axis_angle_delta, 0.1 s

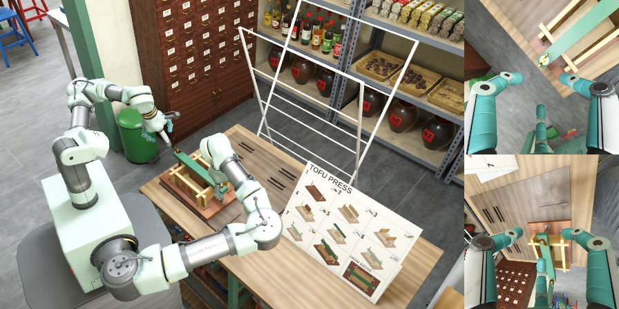R 464 8 230, 25 15 -96, -87 47 -15, 70, tips 0 -43 147, 37 24 147, -37 21 147. L 378 354 217, 28 7 -96, 5 -100 -6, 69, tips 0 41 146, 37 -21 146, -37 -23 146. Base. Camera 17 -775 1243, 37 62 -69, 86 -51 1

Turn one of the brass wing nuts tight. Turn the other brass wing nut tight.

right position: -1.4 -2.2 1.4; rotation: 0.47 -0.81 0.36 5.5; gripper: 7.1; thumb: 0.0 0.0 0.0; index: 0.1 -0.3 0.0; middle: 0.0 0.1 0.0
left position: -1.6 1.2 1.3; rotation: 0.21 -0.90 0.37 5.8; gripper: 7.0; thumb: 0.0 0.2 0.0; index: 0.0 0.0 0.0; middle: 0.0 0.2 0.0
base: 0.0 0.0 0.0
